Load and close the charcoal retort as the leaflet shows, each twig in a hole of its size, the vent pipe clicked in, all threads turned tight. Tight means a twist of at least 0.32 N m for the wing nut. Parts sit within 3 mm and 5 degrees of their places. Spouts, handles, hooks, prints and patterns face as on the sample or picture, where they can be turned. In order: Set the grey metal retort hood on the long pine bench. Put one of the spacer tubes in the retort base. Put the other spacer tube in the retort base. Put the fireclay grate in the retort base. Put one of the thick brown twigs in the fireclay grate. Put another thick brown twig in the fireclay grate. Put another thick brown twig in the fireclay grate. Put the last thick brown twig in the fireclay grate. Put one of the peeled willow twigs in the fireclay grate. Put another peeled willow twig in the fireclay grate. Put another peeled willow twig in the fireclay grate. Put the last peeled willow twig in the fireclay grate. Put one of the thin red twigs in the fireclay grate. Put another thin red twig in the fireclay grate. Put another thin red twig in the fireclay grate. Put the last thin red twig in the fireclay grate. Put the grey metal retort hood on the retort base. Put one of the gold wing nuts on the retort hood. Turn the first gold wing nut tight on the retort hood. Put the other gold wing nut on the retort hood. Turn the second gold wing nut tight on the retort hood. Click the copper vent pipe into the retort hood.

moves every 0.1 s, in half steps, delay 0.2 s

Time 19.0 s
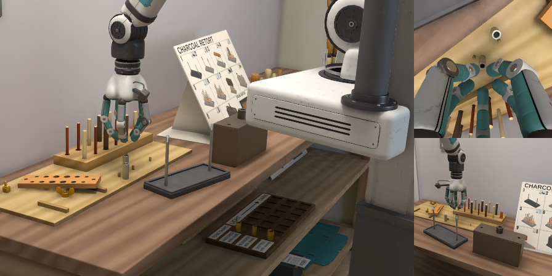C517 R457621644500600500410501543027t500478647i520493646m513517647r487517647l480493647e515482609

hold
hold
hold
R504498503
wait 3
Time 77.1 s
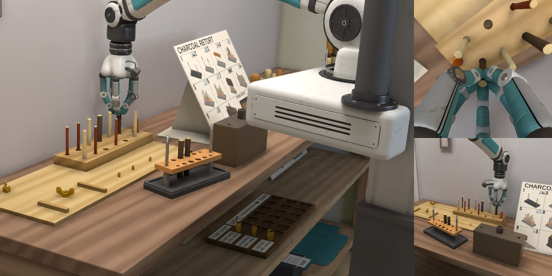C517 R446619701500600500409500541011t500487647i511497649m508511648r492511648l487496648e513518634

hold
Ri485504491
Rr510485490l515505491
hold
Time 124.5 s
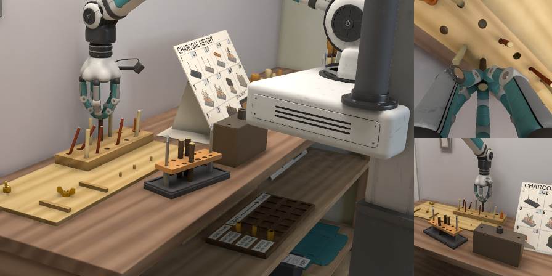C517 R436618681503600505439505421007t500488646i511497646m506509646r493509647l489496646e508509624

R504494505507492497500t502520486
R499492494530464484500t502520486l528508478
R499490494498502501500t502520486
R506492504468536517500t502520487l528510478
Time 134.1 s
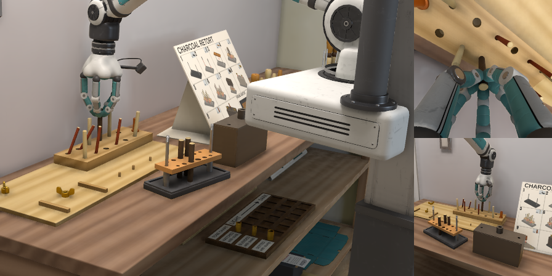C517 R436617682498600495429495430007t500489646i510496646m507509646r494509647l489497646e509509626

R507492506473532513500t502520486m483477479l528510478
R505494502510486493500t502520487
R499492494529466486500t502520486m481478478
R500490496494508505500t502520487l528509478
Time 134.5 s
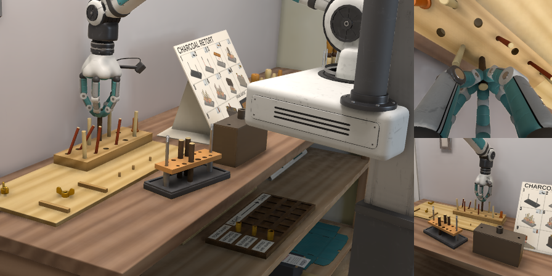C517 R436617681498600495429495429007t500489646i510496646m507509646r494509647l489497646e509509626

R504492505469536514500t502520486m483478479
R504494505502498499500t502520486
R500492496531464486500t502520487m482478479
R499490494502496499500t502520487
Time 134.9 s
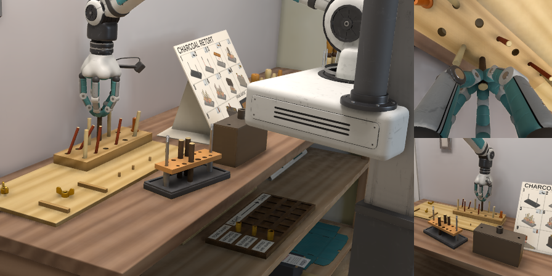C517 R436617681498600495429495430007t500489646i510496646m507509646r494509647l489497646e509509626

R505492502467536515500t502520486l528510478
R507494506493508503500t502520486
R501492497533464485500t502520487l528509478
R498490492513486494500t502520487
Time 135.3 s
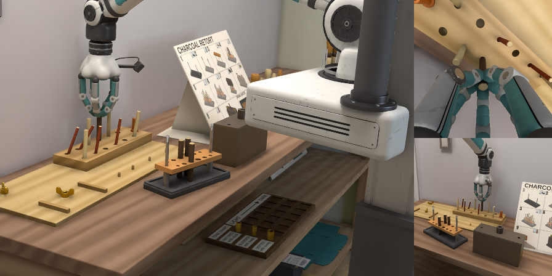C517 R436617681497600494429494430007t500489646i510496646m507509646r494510647l489497646e509509625

R503490501469534514500t502520487
R507494506484518508500t502520486
R504494498529468486500t502520486
R498490492520478491500t502520486m481478478l528508478
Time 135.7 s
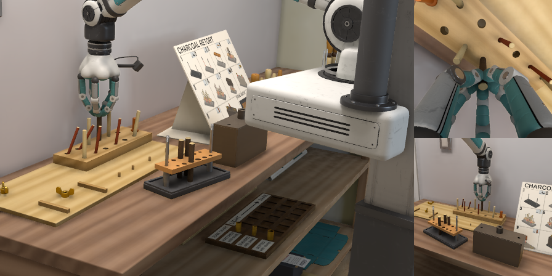C517 R436617681497600494429494430007t500489646i510496646m507509646r494509647l489498646e509509626

R502490499473528513500t502520486l528510478
R505494506476526511500t502520486m483478479
R503494501522476490500t502520487m482478479l528509478
R498490492525470488500t502520487l528508478
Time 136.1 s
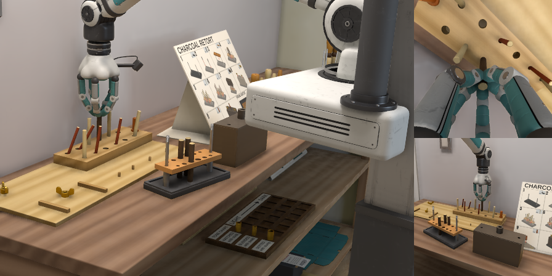C517 R435616681499600497431497427007t500489646i510497646m507509646r493509647l489497646e508509625

R501490497484518508500t502520487l528509478
R507494506473532513500t502520486l528510478
R505494502511486495500t502520486i469508474
R499490494529466486500t502520486
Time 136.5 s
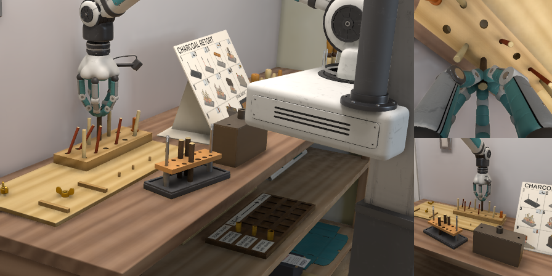C517 R435616681500600500433500426007t500489646i510497646m507509646r493509647l489497646e508508625

R500490496493508503500t502520487
R506492504469534514500t502520486
R506494504502498499500t502520486
R500492496533464485500t502520486
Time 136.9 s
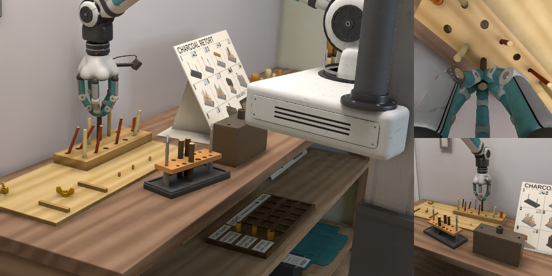C517 R435616680501600501435501424007t500489646i510497646m506509646r493509647l489497646e508508624

R497490495504496498500t502520487l528509478
R504492503468536517500t502520486l528510478
R506494504491508504500t502520486
R503492496530464484500t502520487
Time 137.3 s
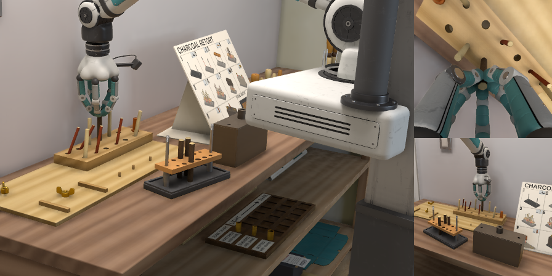C517 R435616680502600503436504423007t500488646i511497646m506509646r493509647l489496646e507507623

R498490492513486494500t502520487l528509478
R503490501470536516500t502520486
R506492508473530513500t502521486
R504492503505492497500t502520486
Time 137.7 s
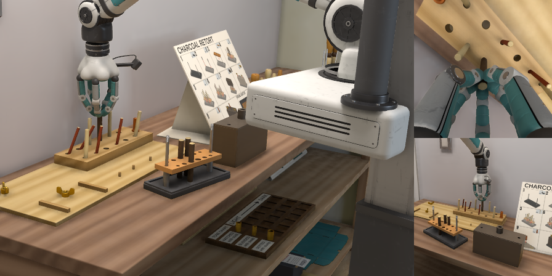C517 R435616680502600505438505422007t500488646i511497646m506509646r493508647l489496646e507507623

R499492494516480492500t502520487i469509474m481478478
R500490496509490496500t502520487
Rt502520486
Rt502520486
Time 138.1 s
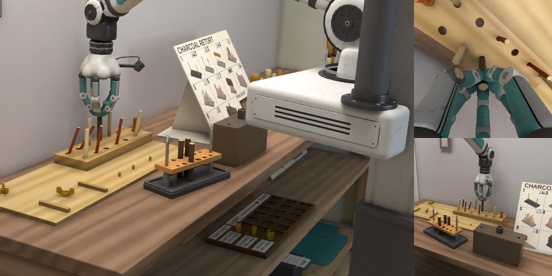C517 R435616681500600499433499425007t500489646i510496646m507509646r493509647l489497646e508508625

Rt502520486
Rt502520486
Rt502520486
Rt502520486
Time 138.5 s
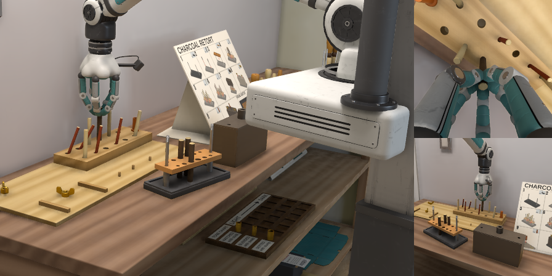C517 R435616681500600500434500425007t500489646i510497646m507509646r493509647l489497646e508508624

Rt502520486
Rt502520486
Rt502520486
R504494500491510504500t502520486
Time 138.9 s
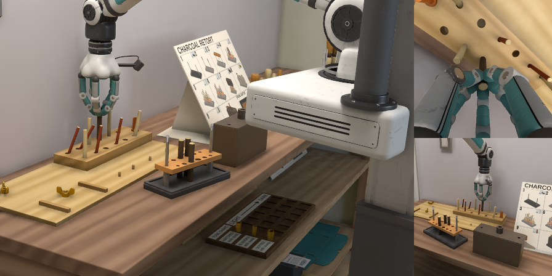C517 R435616681500600500434500425007t500489646i510497646m507509646r493509647l489497646e508508624

R505494502476524511500t502520486
R505494502495506503500t502520486
R502494495533464485500t502520487l529508478
R498490490529468486500t502520487
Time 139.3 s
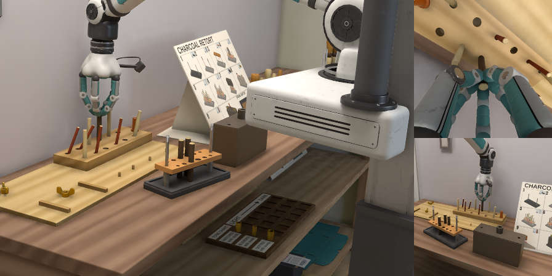C517 R435616681496600493428492431007t500489646i510496646m507509646r494509647l489497646e509509627

R502490499484518508500t502520486
R508492507473530513500t502521486m483478479l528510477
R506494504511486495500t502520486m482478479
R499490494529466486500t502520486
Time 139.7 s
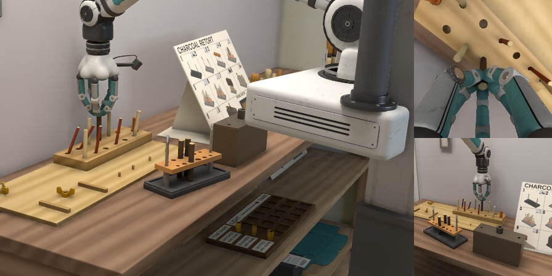C517 R435616680500600500433500426007t500488646i510496646m506509646r493509647l489497647e508508625

R498490496493508503500t502520486
R504492505469536514500t502520486
R506494504502498499500t502520487
R502492495533464485500t502520487l528508478
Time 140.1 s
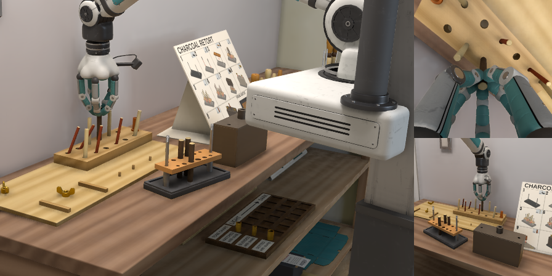C517 R435616680501600501435501424007t500488646i510497646m506509646r493509647l489497646e508508624

R499490494504496498500t502520487i469509474
R504492503467536515500t502520487l528510478
R505490506493508503500t502521486
R503488496533464485500t502520486
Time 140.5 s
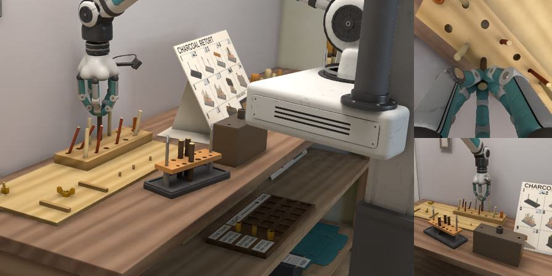C517 R435616680502600503436504423007t500488646i510497646m506509646r493509647l489496646e508507623

R498488492511486495500t502520486
R503492501469534514500t502520486
R505494506484516508500t502520486
R504492498529466486500t502520486
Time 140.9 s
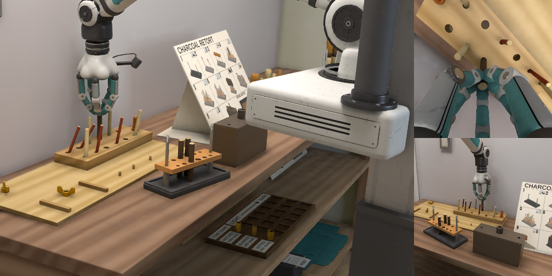C517 R435615680502600505438505422007t500488646i511497646m506509646r493509647l489496646e507507623

R498490492520478491500t502520486l529508477
R502490499475530512500t502520486
R508494507476526511500t502520486l528510477
R504494500522474490500t502520486
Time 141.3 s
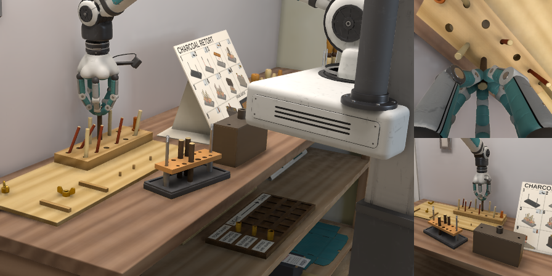C517 R435615680503600506439506421007t500488646i511497646m506509646r493509647l489496646e507506622

R498490492525472488500t502520487l528508478
R501490497484520508500t502520487l528509478
R505494506473530513500t502520487l528510478
R504494503511486495500t502520486
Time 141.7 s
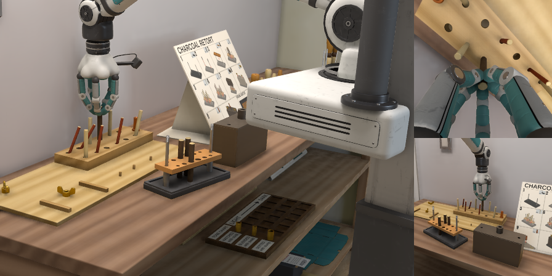C517 R435615681503600506439507421007t500489646i511497646m506509646r493509647l489496646e507506622

R499490494529468486500t502520486
R500490496493508503500t502520486
R506492504469534514500t502520486
R506494504502498499500t502520486
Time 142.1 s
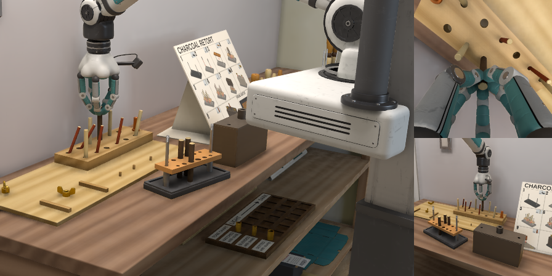C517 R435615681503600506439507421007t500488646i511497646m506509646r493509647l489496646e507506622

R502492495533464485500t502520487l529508478
R499490494504496498500t502520487
R504492505467536515500t502520486l528510477
R505494506491508504500t502520486
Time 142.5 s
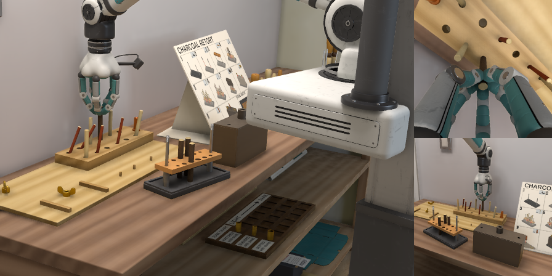C517 R436615681503600506439507421007t500489646i511497646m506509646r493509647l489496646e507506622

R500494496531464486500t502520486
R498488492513486494500t502520487l528509478
R504490500471534514500t502520486
R507494506484518508500t502520486m483477478
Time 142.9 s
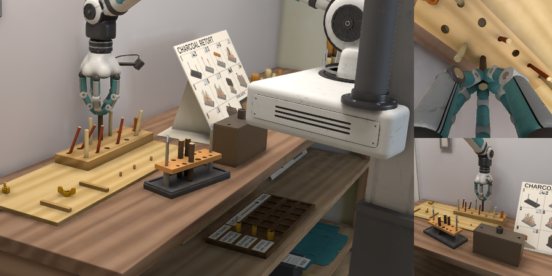C517 R436615681503600505439506421007t500489646i511497646m506509646r493509647l489496646e507506623

R502494499527468487500t502520487
R497490493520478491500t502520487
R502490499475528514500t502520487
R507494506478524510500t502520487
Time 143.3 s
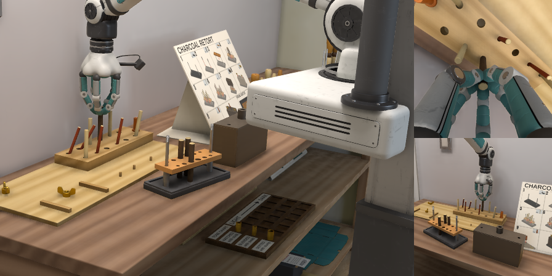C517 R436615681502600504437504422007t500489646i511497646m506509646r493509647l489496646e508507623

R504494500521474488500t502520486
R498490490525472488500t502520486
R501490497485520509500t502520487m482478479
R506492508474530514500t502520487
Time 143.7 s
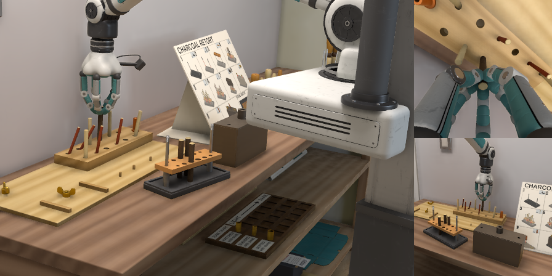C517 R436615681502600502436503423007t500488646i510497646m507509646r493509647l489496646e508507623

R504494503511486495500t502520486
R498492492528466485500t502520486
R501494493493508503500t502520487
R507504506469536514500t502520487
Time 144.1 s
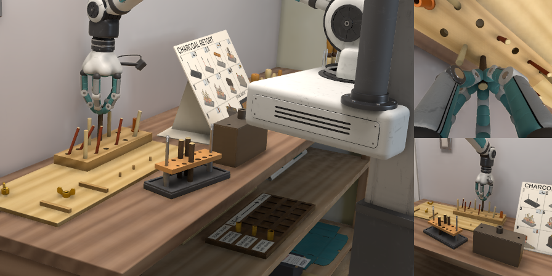C517 R436615682500600501434501425007t500489646i510496646m507509646r494509647l489497646e508507624

R505504506502498499500t502520487l529508478
R502502495530462484500t502520487
R498496492504496498500t502520487i470510475
R505500502468538517500t502520487
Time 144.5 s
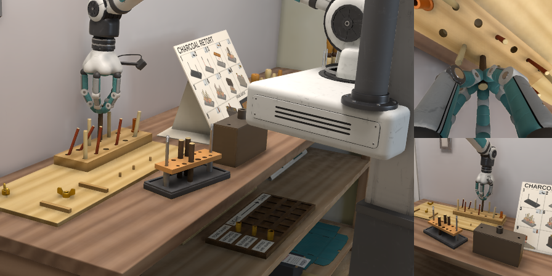C517 R436615681501600502436503423007t500489646i510496646m507509646r494509647l489497646e507506622

R505500506492508506500t502520487
R501498497530464484500t502520486
R498494490513488494500t502520487
R504498500470536516500t502520487
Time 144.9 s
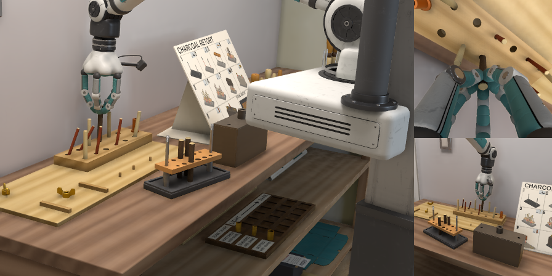C517 R436615682500600501435501424007t500489646i510496646m507509646r494509647l489497646e507507623

R507498510473528513500t502520487
R504498503505492497500t502520487
R497496493516480492500t502520487
R499496494509490496500t502520486m481478478r519474475
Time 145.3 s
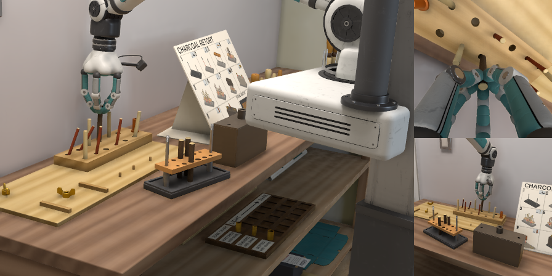C517 R436615682497600493428493431007t500489646i510496646m507509646r494509647l489497646e509509627

Rt502520486
Rt502520487
Rt502520487l529508477
Rt502520487
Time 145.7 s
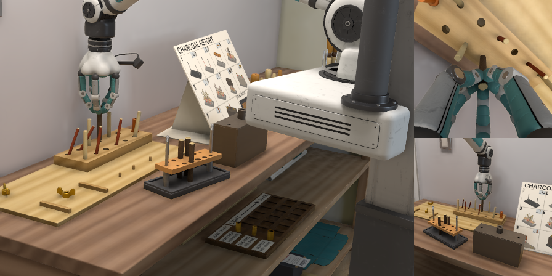C517 R435614681501600500434501425007t500489646i510496646m507509646r493509647l489497646e508507624

R504494500t502520487
R504486500t502520487
R506474495t502520487
R517460479t502520487
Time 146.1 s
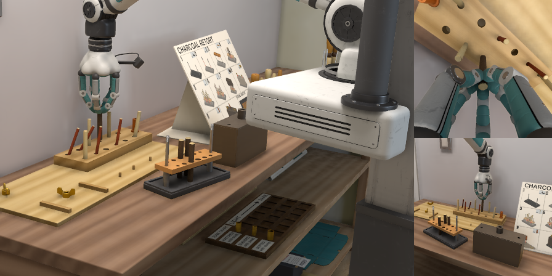C517 R436614681500600500434501425007t500489646i510496646m507509646r493509647l489497646e508507624

R529454458500502500500t502520487
R542456439t502520487
R551462425500502500500t502520487
R558468420t502520487
